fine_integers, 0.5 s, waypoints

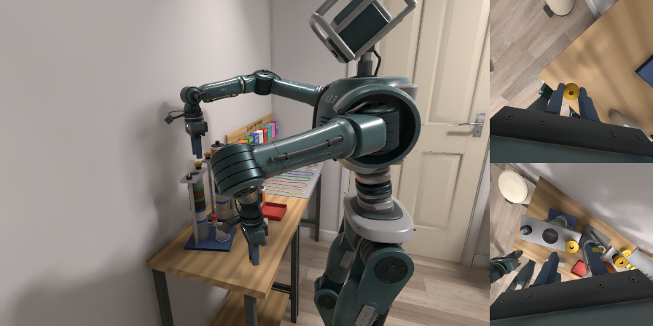R 571 -88 332, 1 0 -100, 55 -84 1, 50. L 338 136 63, -1 0 -100, 42 -91 0, 27. Base. Camera 209 846 608, 18 -93 -31, -98 -18 -5
57140,-8769,33228,30050,8960,60,4990,33759,13632,6307,30657,6766,-166,2706,0,0,0

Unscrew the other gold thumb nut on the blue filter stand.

57142,-8756,33248,30052,8964,53,4990,31965,13470,4024,30976,4816,-182,1804,-11,-2,0
